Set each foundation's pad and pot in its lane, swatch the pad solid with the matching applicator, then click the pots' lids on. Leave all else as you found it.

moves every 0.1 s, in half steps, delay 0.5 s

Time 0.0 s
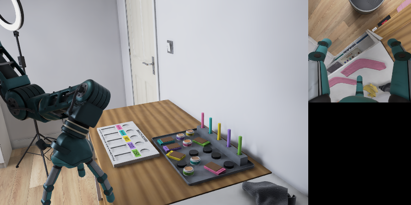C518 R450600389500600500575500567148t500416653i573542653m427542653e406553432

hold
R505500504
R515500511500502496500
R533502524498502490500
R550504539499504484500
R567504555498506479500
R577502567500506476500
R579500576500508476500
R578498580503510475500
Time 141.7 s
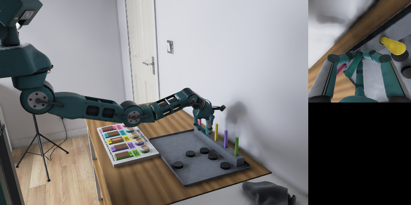C518 R558635543522596519428529436019t500483653i516509653m484509653e473591495

Rt500517491i481489487m521488487
Rt500517491i480489486m521488486
R500492500t500515492i482489488m520488487
R500478500
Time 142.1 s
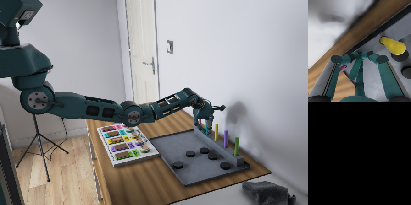C518 R558635543522596519428529436011t500487653i512507653m487507653e473591495

R497454501500498500500
R492430503499494502500
R469428510499488502500
R435450521499478502500
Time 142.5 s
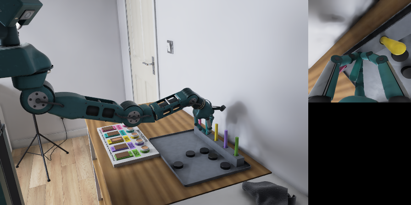C518 R558635543522596519428529436008t500489652i510506652m488507652e473591495

R409476530498472504500t500516491i481489487m521488486
R400490535497468503500t500518490i478488485m523486484
R397498536497468503500t500519489i476486483m525485482
R398504534498468504500t500520488i475486482m526484481
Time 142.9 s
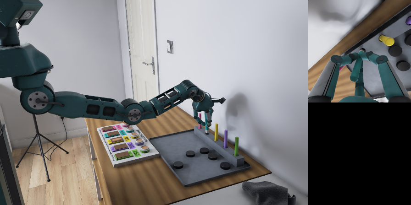C518 R557624544521596519430528434008t500489652i510506652m488507652e473589496

R401504533498470504500
R398504534499468502500
R397504536497468501500
R397504536497468503500
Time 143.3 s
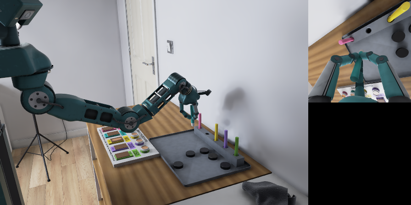C518 R536619551515596522447527420008t500489652i510506652m488507652e466600498

R399502537497468503500
R400502535498470504500
R401504533498470504500
R401502533497470501500
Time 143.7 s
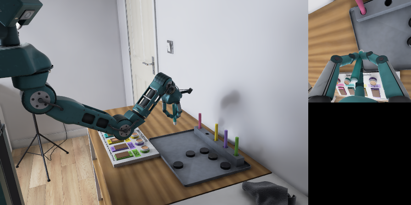C518 R515619558510597524466526410007t500489652i510506652m489507652e459609501

R401504533497468501500
R401504533497470501500t500514492i481490488m520488487
R405508533497470501500t500515492m521488486
R414512529497474501500t500514492i482491488m519488487
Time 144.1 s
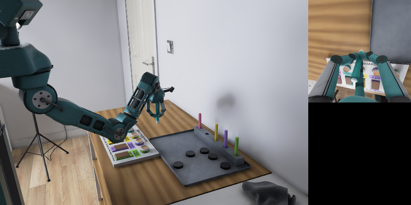C518 R496620564504597524484524404007t500489652i510506652m489507652e453612504

R432518524499478502500
R453522516499484502500i482490488
R473518510
R489512504
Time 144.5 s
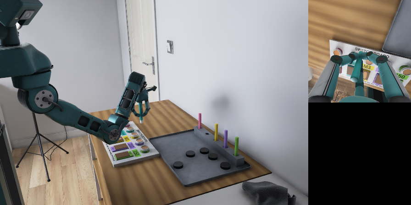C518 R472621572499598522508522403008t500489652i510506652m488507652e443617510

R497508501500498500500
hold
hold
hold
